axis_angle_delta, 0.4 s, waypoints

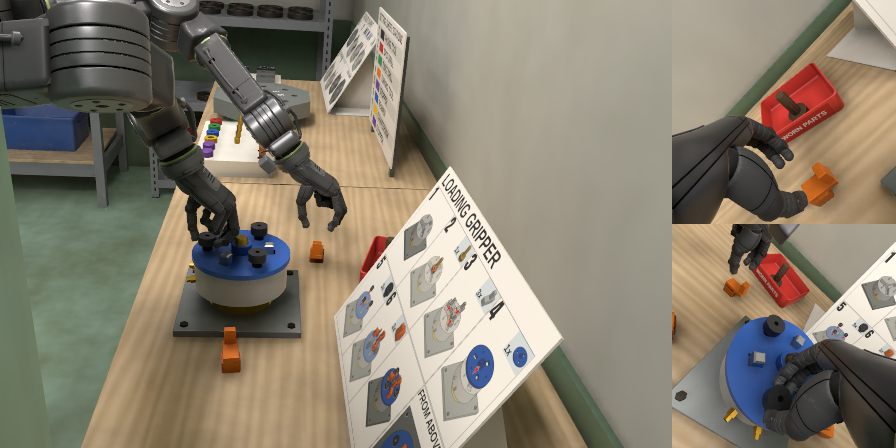R 441 4 980, -17 2 -98, 98 -7 -18, 22, tips 13 22 104, 20 57 105, 5 56 104, -9 35 47, -18 35 43. L 623 158 936, 0 0 -100, -100 9 0, 32, tips 13 -17 104, 20 -61 105, 6 -62 105, -8 -34 56, -18 -33 50. Base. Camera 538 -916 1447, 10 90 -43, 99 -7 7

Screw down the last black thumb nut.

right position: 0.0 0.2 0.0; rotation: 0.00 0.00 1.00 55.2; gripper: 2.7; thumb: -0.1 -0.3 -0.1; index: 0.0 0.4 0.0; middle: 0.0 0.4 0.0; ring: 0.1 -0.1 0.1; little: 0.1 -0.1 0.0
left position: 0.0 0.1 0.0; rotation: 0.53 0.07 -0.84 0.3; gripper: 3.2; thumb: 0.0 0.0 0.0; index: 0.0 0.0 0.1; middle: 0.0 -0.1 0.0; ring: 0.0 0.1 -0.1; little: 0.0 0.0 -0.1
base: 0.0 0.0 0.0
